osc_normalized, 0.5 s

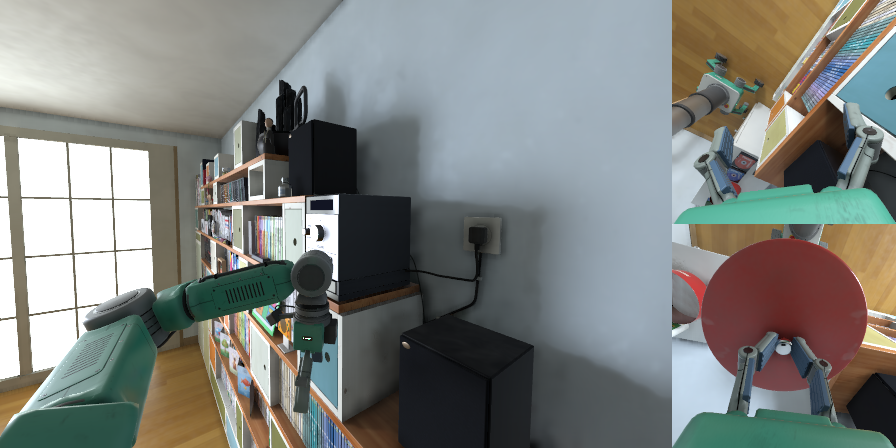R 383 -40 404, 0 -1 -100, 1 100 -1, 19. L 329 496 429, -1 4 -100, 68 74 2, 116. Base. Head 55 3. Camera 95 83 759, 58 81 -6, 81 -58 0

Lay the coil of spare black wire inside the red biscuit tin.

[-0.036, -0.269, -0.214, 0.000, 0.000, 0.000, 0.99, 0.387, -0.146, 0.633, 0.263, 0.077, -0.288, 0.29, -0.001, -0.004, 0.000, 0.000, 0.000]
